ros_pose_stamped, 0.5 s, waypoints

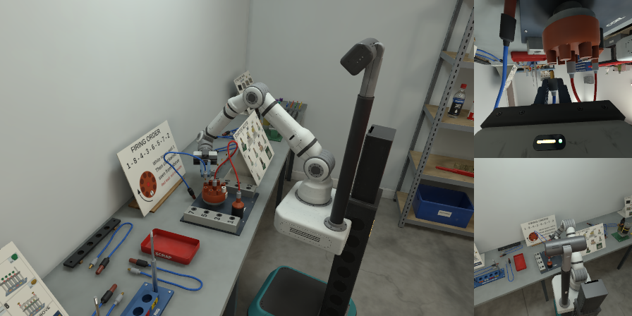R 517 185 953, -52 77 -36, -83 -56 1, 17. Base. Camera -206 1300 1716, 40 -79 -45, -87 -48 6
pose: {position: {x: 0.5175, y: 0.1853, z: 0.9526}, orientation: {x: -0.726, y: 0.391, z: 0.501, w: 0.261}}
gripper: {position: 0.0174}
base: {forward: 0.0000, left: 0.0000, turn_left: 0.000}

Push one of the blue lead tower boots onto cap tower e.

pose: {position: {x: 0.5148, y: 0.1870, z: 0.9397}, orientation: {x: -0.727, y: 0.391, z: 0.499, w: 0.263}}
gripper: {position: 0.0002}
